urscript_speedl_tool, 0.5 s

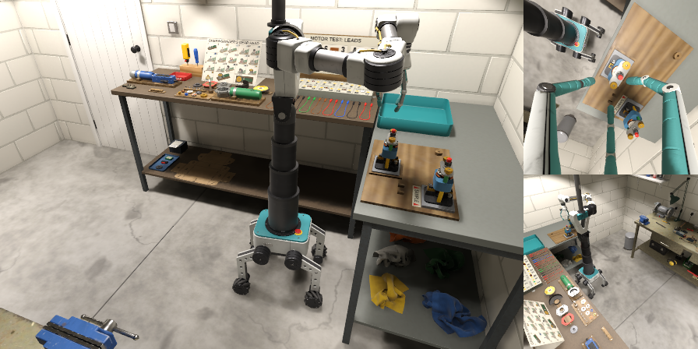R 494 519 1276, 0 100 0, 93 0 -36, 69, tips 0 -41 199, 35 21 199, -35 20 200. Base. Camera 1658, -1 54 84, 100 2 0

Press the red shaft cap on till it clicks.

halt
